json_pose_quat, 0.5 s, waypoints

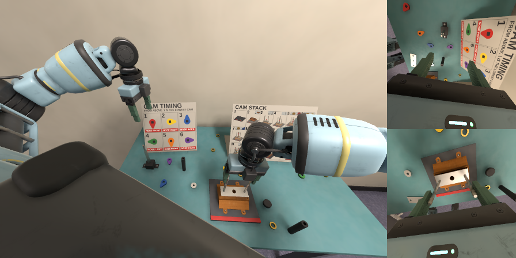R 380 2 153, 0 1 -100, 42 -91 -1, 92. L 384 415 317, 1 0 -100, 97 24 1, 78. Base. Camera 92 39 598, 68 35 -65, 46 -89 0
{"right": {"position": [0.380, 0.002, 0.153], "rotation": [0.005, -0.977, -0.213, -0.003], "gripper": 0.092}, "left": {"position": [0.384, 0.415, 0.317], "rotation": [0.006, 0.617, 0.787, 0.002], "gripper": 0.078}, "base": [0.000, 0.000, 0.000]}

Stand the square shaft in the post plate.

{"right": {"position": [0.390, -0.047, 0.222], "rotation": [0.004, -0.977, -0.213, -0.002], "gripper": 0.104}, "left": {"position": [0.341, 0.428, 0.218], "rotation": [0.003, 0.551, 0.835, 0.000], "gripper": 0.048}}
